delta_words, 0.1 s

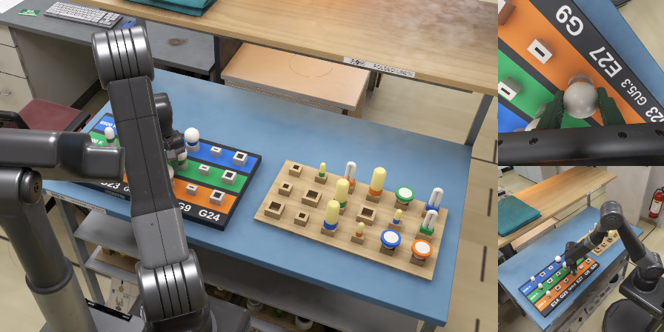R -221 1066 1030, 0 100 0, -87 0 -49, 43. Base. Camera 1997, 1 71 70, 100 -1 0

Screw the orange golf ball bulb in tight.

R right 0 cw 1 open 16 B500500500
